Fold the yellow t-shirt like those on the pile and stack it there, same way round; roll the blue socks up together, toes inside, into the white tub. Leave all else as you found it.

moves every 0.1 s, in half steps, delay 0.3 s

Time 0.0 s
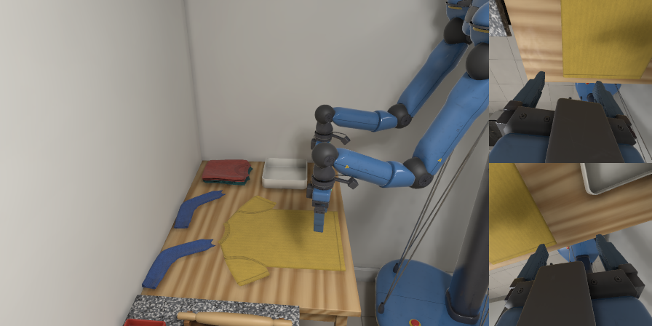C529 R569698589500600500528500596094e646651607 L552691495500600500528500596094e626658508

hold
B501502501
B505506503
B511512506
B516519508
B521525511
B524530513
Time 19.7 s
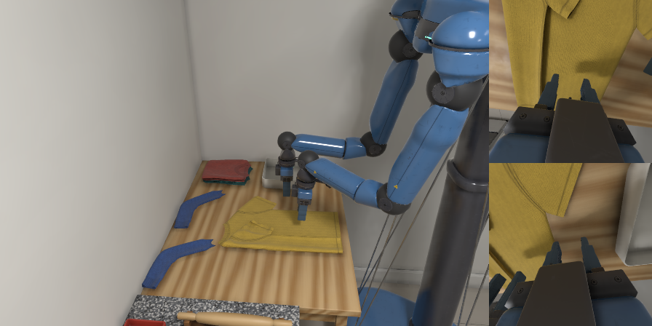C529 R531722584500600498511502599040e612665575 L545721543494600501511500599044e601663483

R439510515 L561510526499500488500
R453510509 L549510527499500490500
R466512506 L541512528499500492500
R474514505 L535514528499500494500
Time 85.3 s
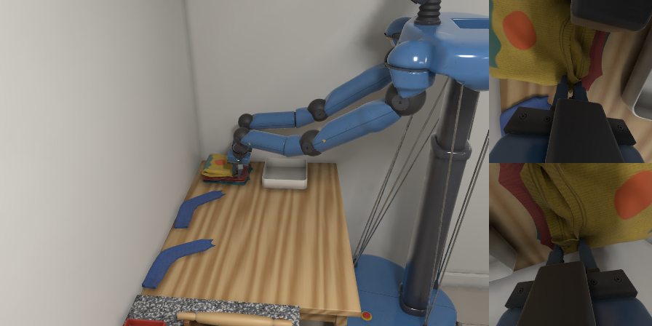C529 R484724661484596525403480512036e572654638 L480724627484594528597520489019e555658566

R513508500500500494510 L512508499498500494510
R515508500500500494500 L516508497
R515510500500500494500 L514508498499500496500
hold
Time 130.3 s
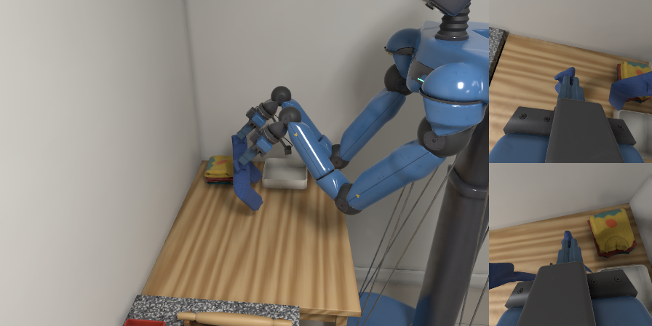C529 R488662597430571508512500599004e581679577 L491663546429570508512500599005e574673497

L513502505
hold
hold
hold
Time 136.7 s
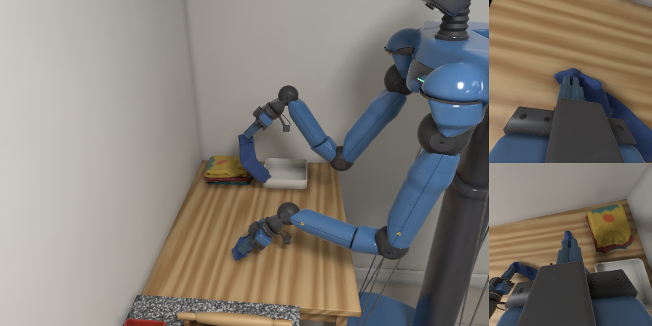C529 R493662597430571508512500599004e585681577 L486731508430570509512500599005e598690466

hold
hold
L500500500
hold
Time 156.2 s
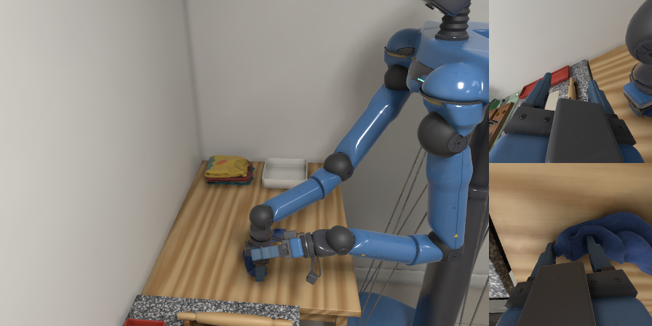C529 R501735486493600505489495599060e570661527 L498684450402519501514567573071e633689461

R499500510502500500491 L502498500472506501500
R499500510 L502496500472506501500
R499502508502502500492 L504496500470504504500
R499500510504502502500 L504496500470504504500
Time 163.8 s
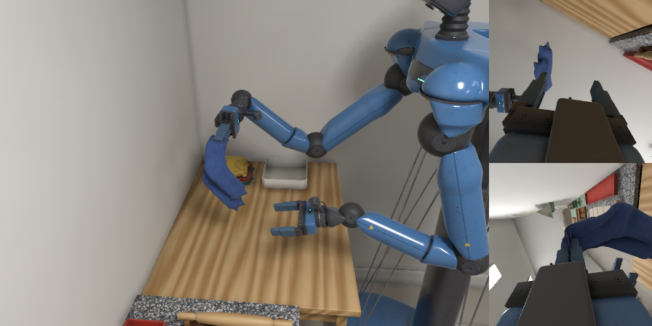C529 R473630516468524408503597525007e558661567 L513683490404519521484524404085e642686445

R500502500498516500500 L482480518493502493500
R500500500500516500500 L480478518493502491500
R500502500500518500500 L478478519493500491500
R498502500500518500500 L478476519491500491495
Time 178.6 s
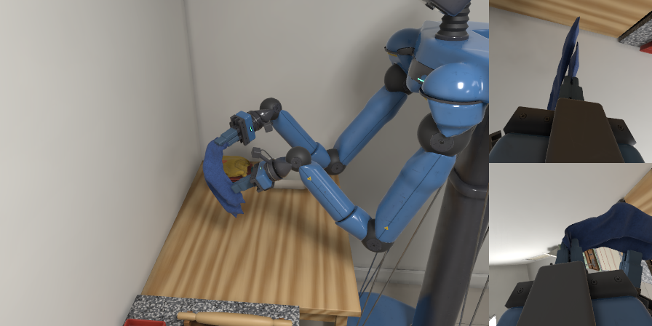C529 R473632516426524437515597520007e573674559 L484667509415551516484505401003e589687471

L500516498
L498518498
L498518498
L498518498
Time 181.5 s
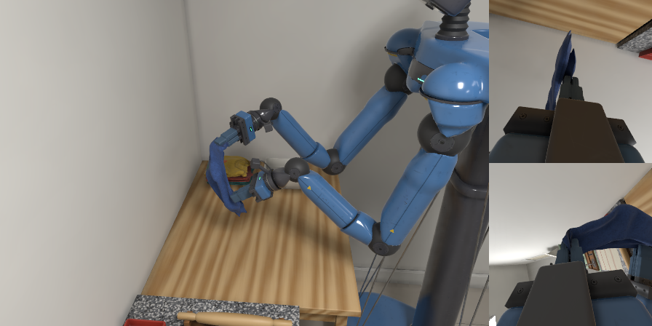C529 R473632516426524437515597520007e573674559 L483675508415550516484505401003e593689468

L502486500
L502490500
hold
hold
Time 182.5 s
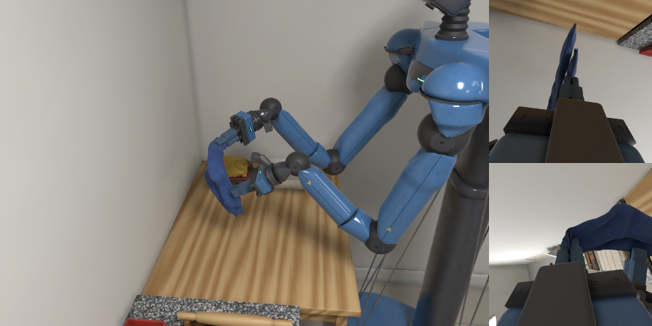C529 R473632516426524437515597520007e573674559 L483671509415551516484505401003e591688470

hold
hold
hold
hold
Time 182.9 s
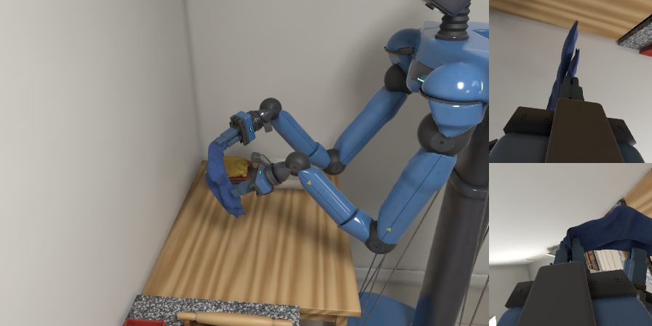C529 R473632516426524437515597520012e573674559 L483671509415551516484505401003e591688470

hold
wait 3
L500502500
L500506500
L498508500
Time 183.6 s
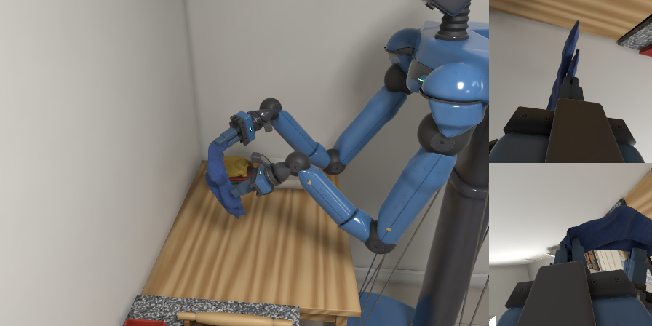C529 R473632516426524437515597520012e573674559 L483671509415551516484505401003e591688470

L498508500
L500508498
L500510498
L498512500
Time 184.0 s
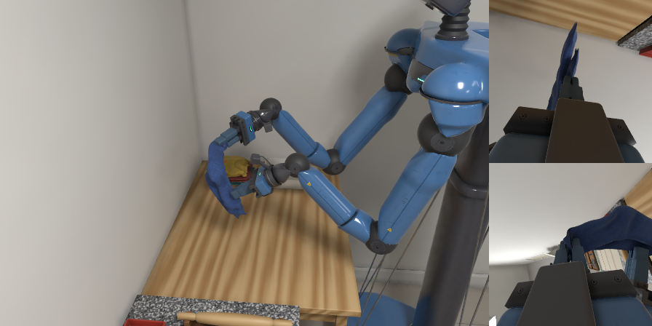C529 R473632516426524437515597520012e573674559 L483672509415551516484505401003e591688469

L498512500
L498512500
L498514498
L500512498
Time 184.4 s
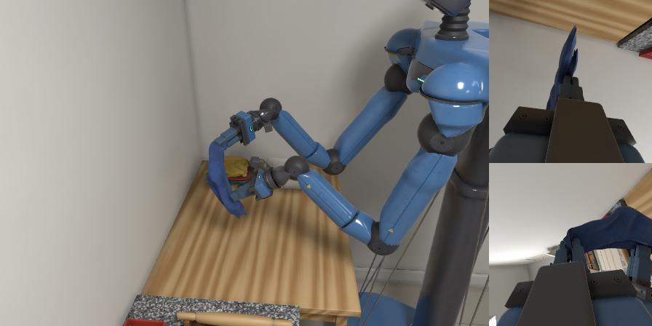C529 R473632516426524437515597520012e573674559 L482675508415551516484505401003e592689469

L500510500
L500510500
L498510500
L498510500
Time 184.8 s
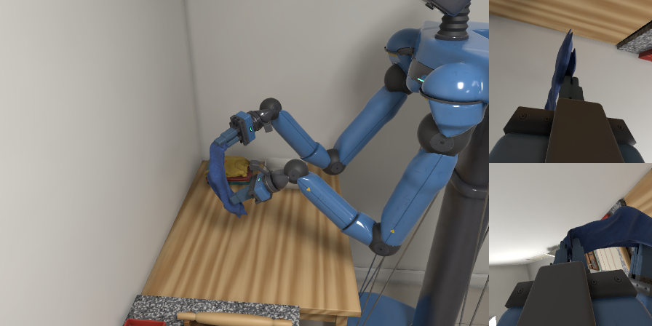C529 R473632516426524437515597520012e573674559 L482677508415550516484505401003e593689468

L500508500
hold
hold
L500500500
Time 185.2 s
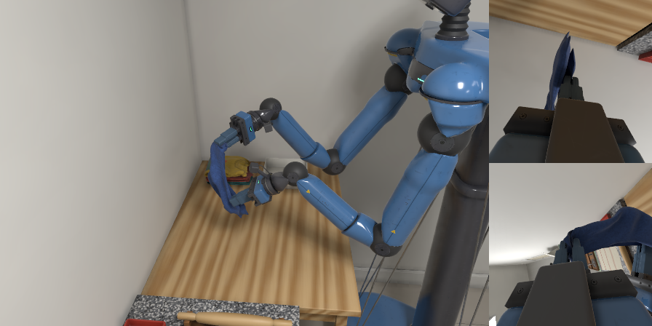C529 R473632516426524437515597520012e573674559 L482680508415550516484505401003e594689468

hold
hold
R500498500500500500494
R502498500500500500494
R502498500498500500494
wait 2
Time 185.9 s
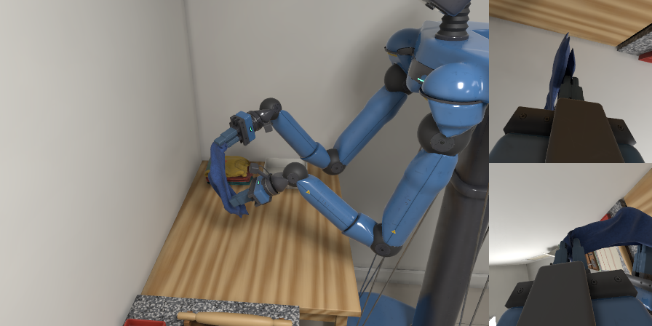C529 R473632516426525437515597520012e573674559 L482680508415550516484505401003e594689468

hold
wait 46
L502498500
L502494500
L502492500
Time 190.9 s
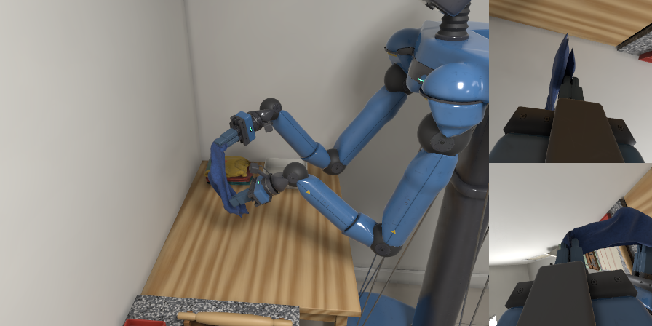C529 R473632516426524437515597520008e573674559 L482680508415550516484505401003e594689468

L502492500500500500519
L502494500
L502498502500500500540
L500500502500500500540
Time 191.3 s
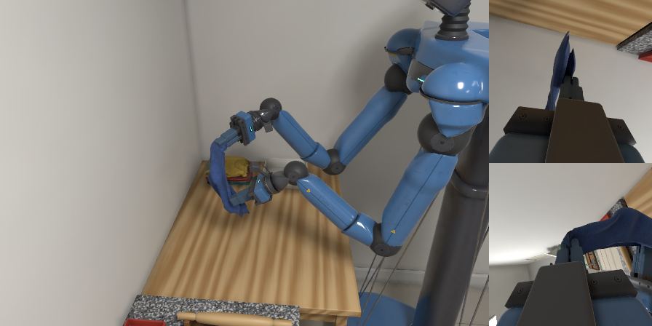C529 R473632516426524437515597520008e573674559 L482678508415550516484505401003e594689468

L502498502500500500531
L514498500
L526498499500500500506
L530498498
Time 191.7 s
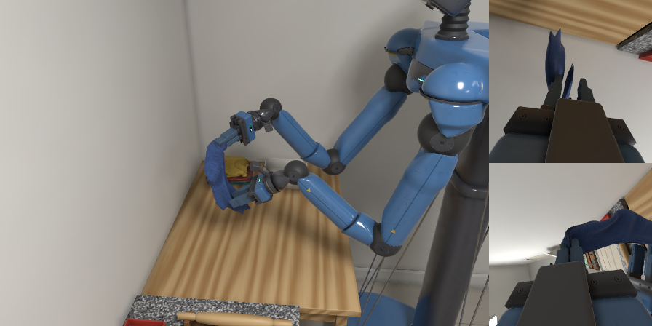C529 R473632516426524437515597519008e573674559 L482678509415550516484505401039e594689468

L532500500500500500505
L532500500
L530500498500500500505
L530498498
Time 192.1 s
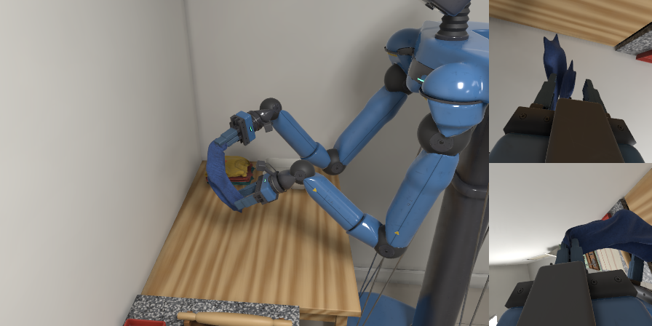C529 R473632516426524437515597519008e573674559 L488678508415550516484505401058e597690467

L528500499
L518500500
hold
hold
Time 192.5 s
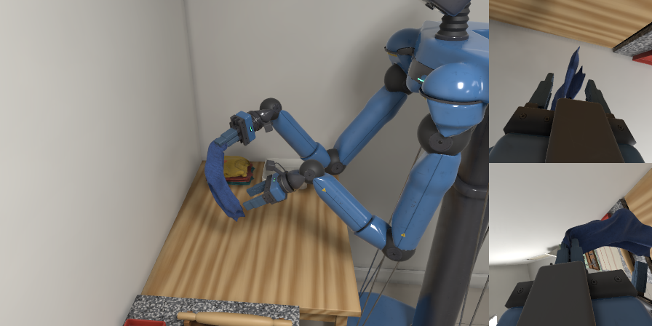C529 R473632516426524437515597519008e573674559 L495678508415550516484505401063e602691464

hold
hold
hold
hold
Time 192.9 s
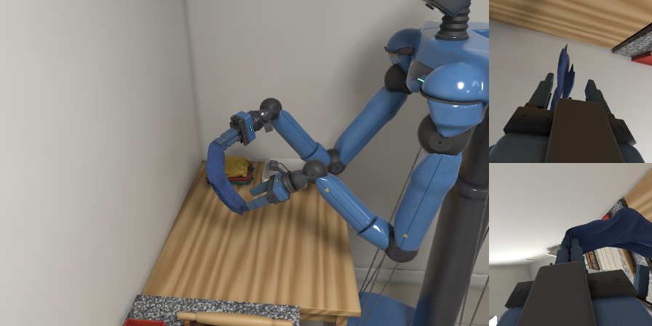C529 R473632516426524437515597519008e573674559 L496678508415550516484505401063e604691464

hold
hold
hold
hold
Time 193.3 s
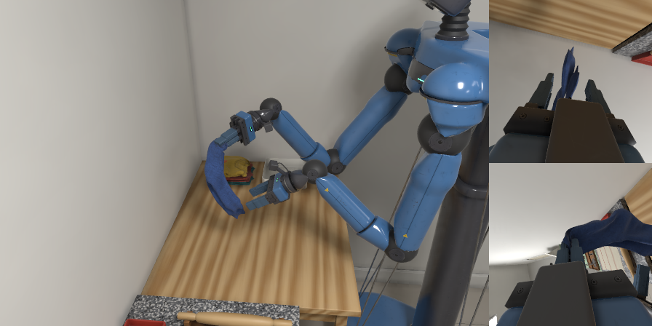C529 R473632516426524437515597519008e573674559 L496678508415550516484505401063e604691464

hold
hold
hold
hold
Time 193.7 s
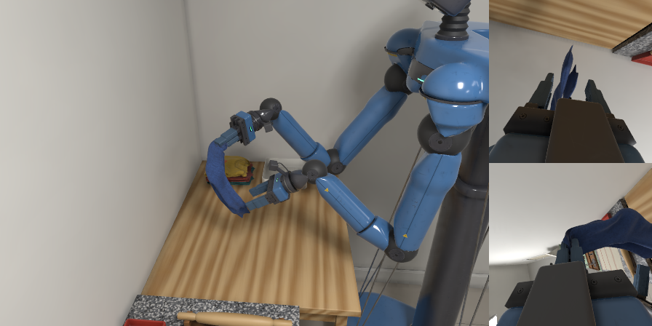C529 R473632516426524437515597519008e573674559 L496678508415550516484505401063e604691464

hold
hold
hold
hold
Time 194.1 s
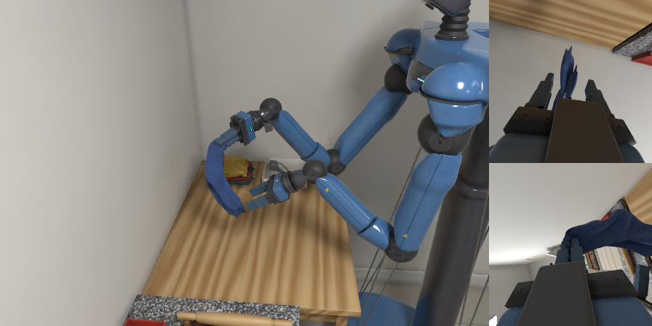C529 R473632516426524437515597519008e573674559 L496678508415550516484505401063e604691464

hold
hold
hold
hold
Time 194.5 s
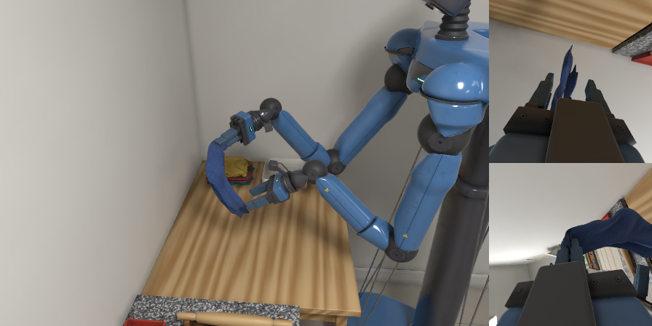C529 R473632516426524437515597519008e573674559 L496678508415550516484505401063e604691464

hold
hold
hold
hold
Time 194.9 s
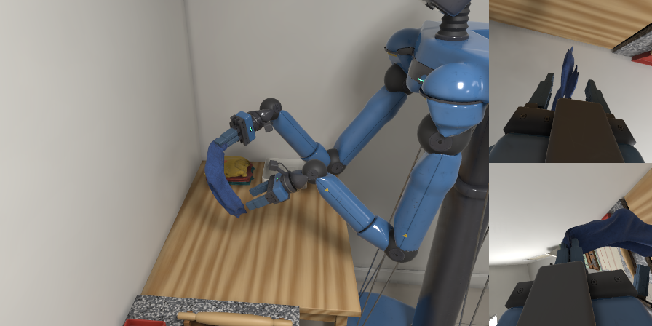C529 R473632516426524437515597519008e573674559 L496678508415550516484505401063e604691464

hold
hold
hold
hold
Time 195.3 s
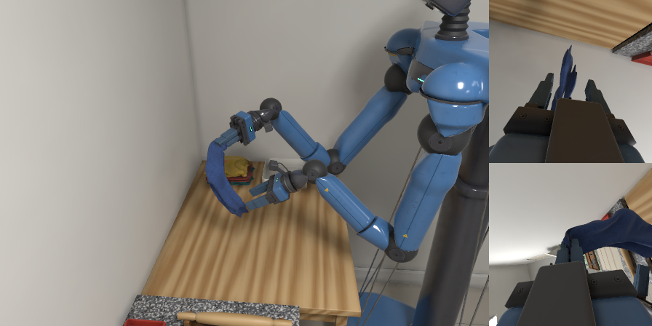C529 R473632516426524437515597519008e573674559 L496678508415550516484505401063e604691464

hold
R500502500 L517500490
R500506500502502500500 L532502478502500502500
R502510500 L535504474504500502500
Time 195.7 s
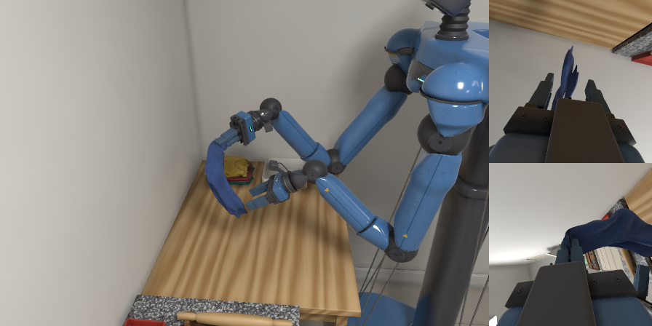C529 R473632516426524437515597519008e573674559 L496678508415550516484505401063e604691464

R502514500502500498500 L531508474504500502500
R502522502504500496500 L527512475
R502534504505500493500 L521514475502500500500
R505546505507500493500 L517520474
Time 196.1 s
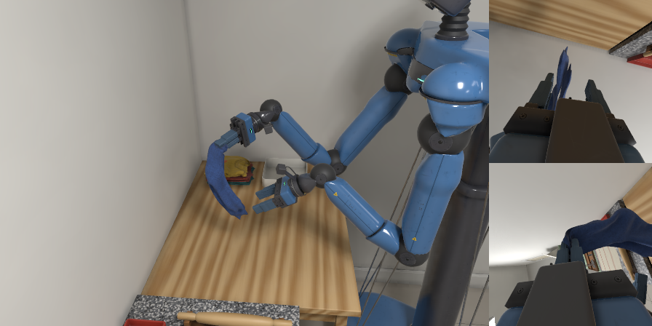C529 R473634516426525437516597520008e574675559 L502679504415549517484506401063e610692460

R507558507509500491500 L515528472
R509566507509500489500 L515538470
R509570509511502489500 L512546466
R509572509511502489500 L508550469
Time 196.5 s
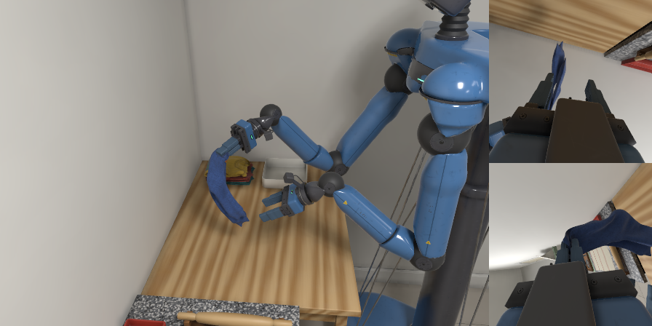C529 R474643517428532439521595525008e576676559 L507683498415549518484508402063e618692455

R507568507509500489500 L507552471
R505560505507500491500 L505550477
R505552505505500493500 L504546483
R504542502504500496500 L501540492
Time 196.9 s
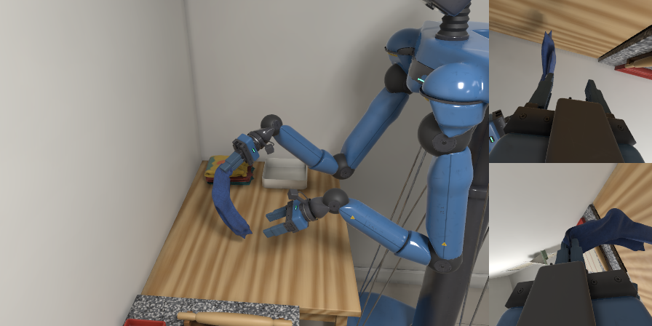C529 R476659519430542442529591531008e581679560 L509693491415549518484508402063e628690452

R502532498504502498500 L499536494
R499530494504502498500 L499534494
R499528492502500498500 L502532496
R499526490502500498500 L502530498
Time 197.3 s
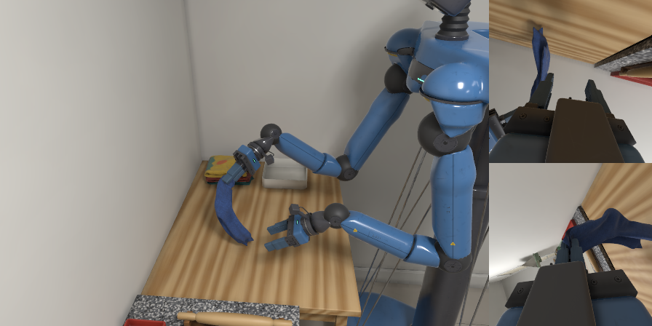C529 R476669520432547444533588535008e585682560 L509703488415549518484508402063e633689451

R497522488 L500528498
R496518486 L500526498
R496514486 L500524500
R499508490 L500514500
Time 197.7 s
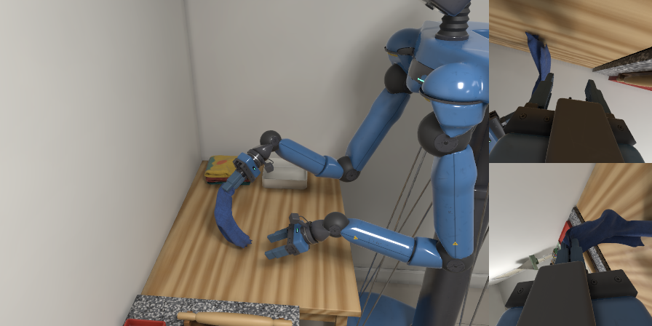C529 R476676518433549445534587536008e587682560 L509710487415549518484508402063e635689450

hold
hold
hold
hold
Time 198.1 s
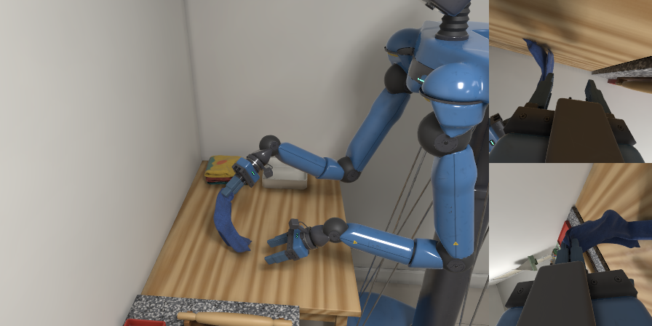C529 R475679515433549445534587536008e587682559 L509715487415549518484508402063e635689450

R500500500
hold
hold
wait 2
L501500524495502495509
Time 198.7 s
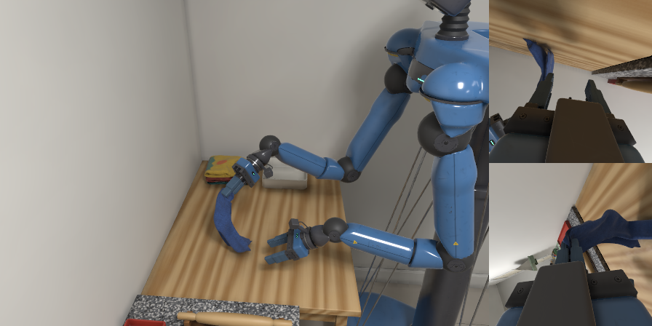C529 R475679515433549445534587536008e587682559 L509715487415549518484508402063e635689450

L501502546491502491518
L500502550491502491500
L498502549493502491527
L493500547495500493500
L492500547498500496512
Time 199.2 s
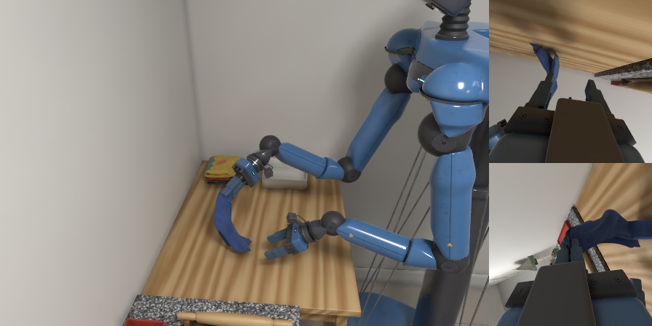C529 R475678515433549445534587536008e587682559 L509715493417553516483504401063e631690450

L488504548
L483508546500502498500
L478510539
L474514531500500500500
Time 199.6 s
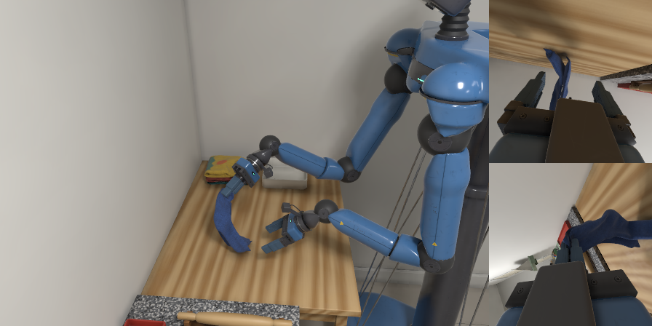C529 R475679515433549445534587536008e587682559 L508715504419557515483501401092e623691452

L466520522
L461524513
L461526507
L461528507
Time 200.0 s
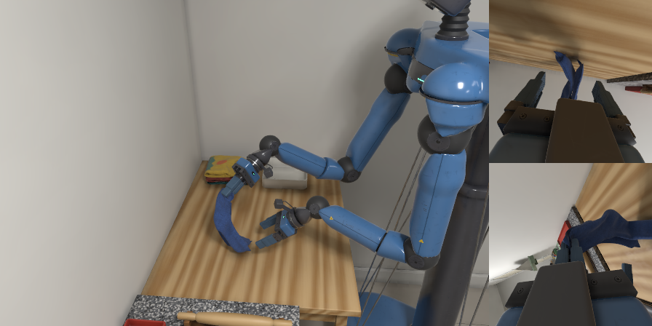C529 R475679515433549445534587536008e587682559 L502718512420558515483501401092e615692456

L462526506
L464524506
L468522506
L474520505
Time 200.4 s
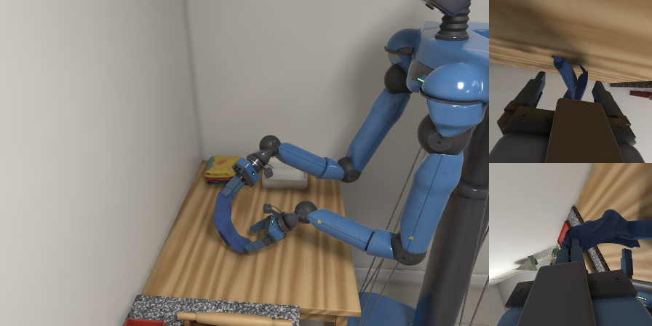C529 R475679515433549445534587536008e587682559 L493724514420558515483501401092e608692461

L484510504
hold
hold
hold
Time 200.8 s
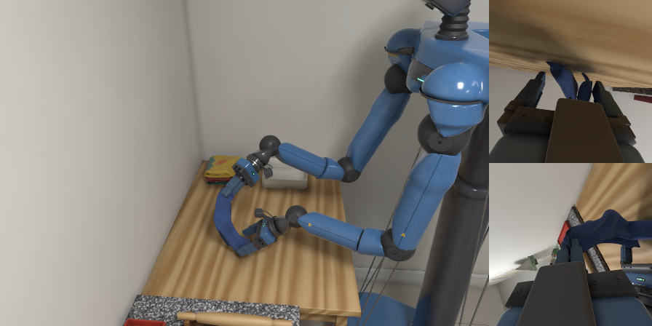C529 R475679515433549445534587536008e587682559 L487729515420558515483501401092e602691465

L502500500500500500493
L502502502500500500484
hold
L500502502500500500473
L500502504
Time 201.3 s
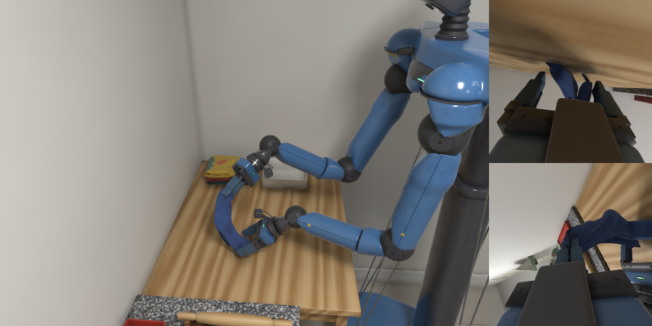C529 R475679515433549445534587536008e587682559 L487729515420558515483501401092e602691465

L502500504500500500489
hold
L500500502500500500489
L500500502
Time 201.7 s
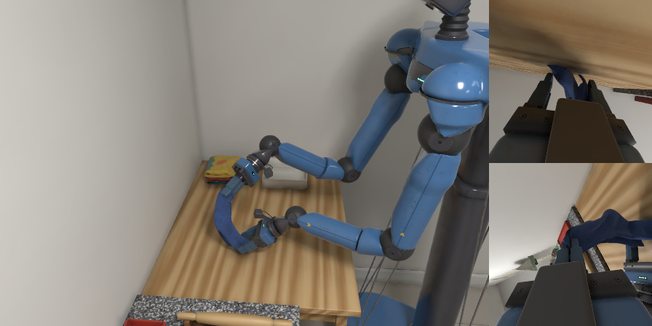C529 R475679515433549445534587536008e587682559 L487730516420558515483501401059e602691465

L502500502500500500489
L502500502
L500500504500500500489
hold
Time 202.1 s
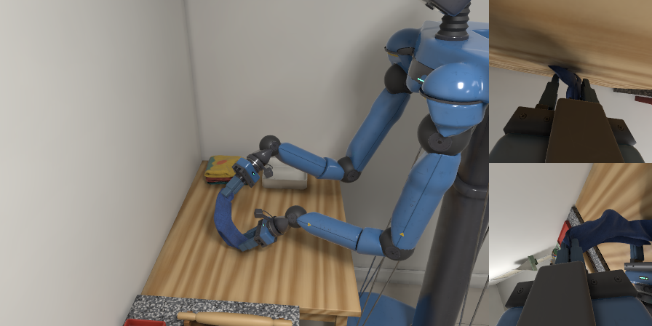C529 R475679515433549445534587536008e587682559 L487730516420558515483501401036e602691465

L500500502500500500490
L502500502
L502498502500500500497
hold
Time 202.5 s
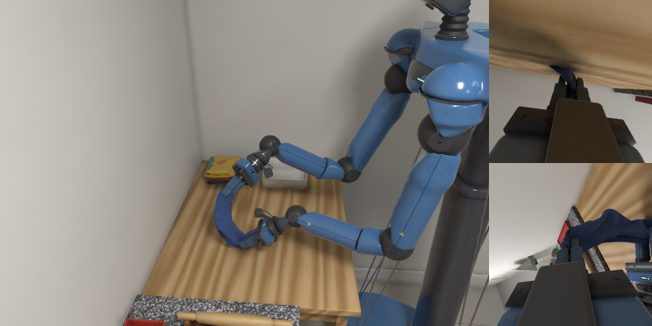C529 R475679515433549445534587536008e587682559 L487730517420558515483501401014e601691465

L500500500
hold
hold
hold
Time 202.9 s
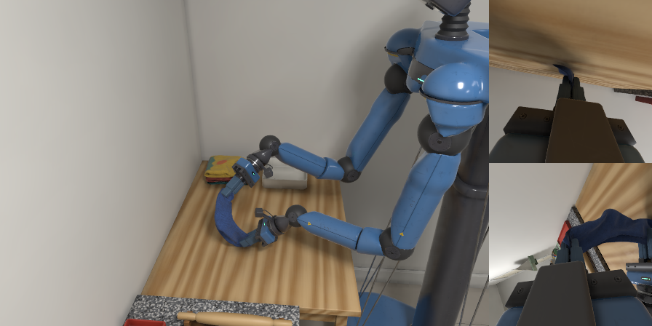C529 R475679515433549445534587536008e587682559 L487730517420558515483501401007e601691465

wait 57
R500496504 L500496500
R501494506500498500500 L500494500502500500500
R503488512 L500490500504498502500
R506484517500496500500 L500484500507498505500
R511478523498494500500 L498480500511498507500
R513476527498494500500 L496476496513498507500
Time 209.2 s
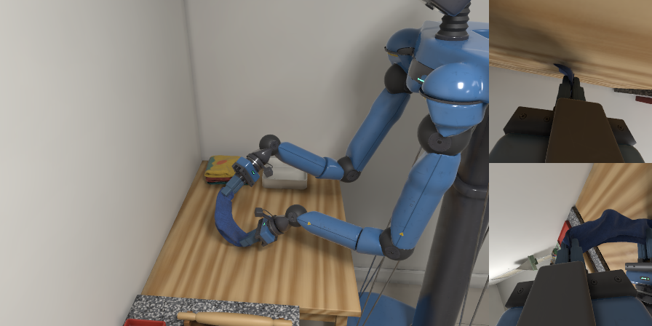C529 R475678516433549445534587536008e587682559 L487729517420558515483502402007e601691465

R514474531498494500500 L493474495513498507500
R514474531498494500500 L491470495513498509500
R516472532498492500500 L489468495515496510500
R518474534496492500500 L487464495517496510500
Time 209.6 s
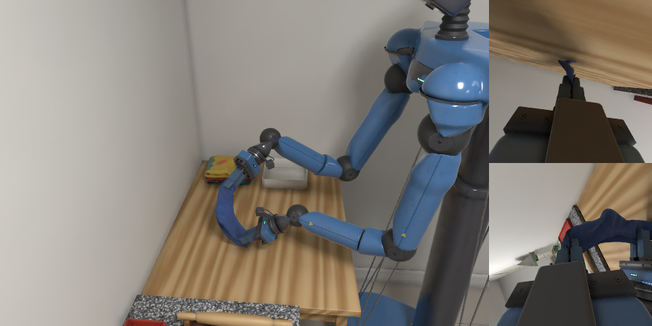C529 R478674521435549442532587536008e586682561 L487725517417553518484509402007e603691464

R520478536496492500500 L485462494517496510500
R522482536498490500500 L485462492520496512500
R522484536496490500500 L483460492520496512500
R520490536496490500500 L483460490520496512500
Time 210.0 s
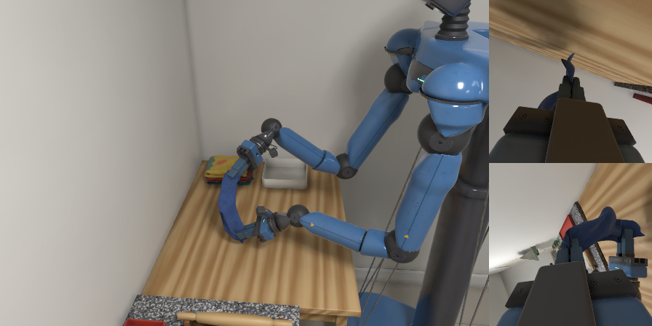C529 R481668528438547437530588536008e586682565 L484718516413545522486519403007e604691463

R520496534496490500500 L483460490520496512500
R520500530496490502500 L481462490519496510500
R517506528496490502500 L481460490519496510500
R513512527496490500500 L481462490520498512500
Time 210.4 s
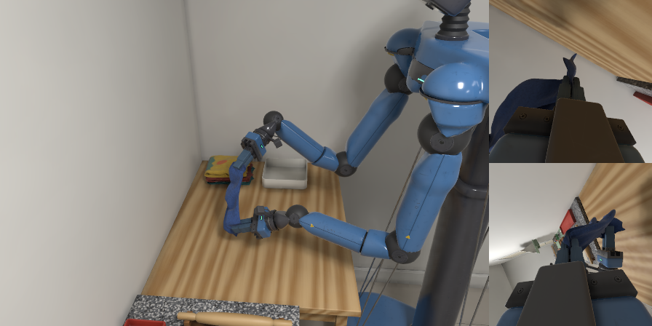C529 R486664536443545431527589536008e586682569 L480710514409534525486532406007e605691462

R511516521498490500500 L481464490519498510500
R506516515498490500500 L481466490517498510500
R502518514496492500500 L483468492515498510500
R499518510496492500500 L485472492515498508500
